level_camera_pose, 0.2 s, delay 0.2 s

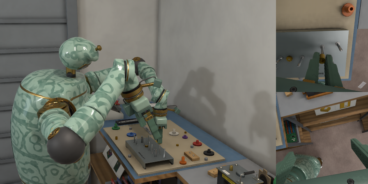R 37 364 978, 39 91 14, 34 0 -94, 110. L 100 567 1377, 0 100 0, 9 0 -100, 12. Base. Camera 680, 0 24 97, 100 0 0
R509591494539591514534500406110 L525642594500600500509500400012 B500500500

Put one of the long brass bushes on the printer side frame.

L525644594500600500509500400000
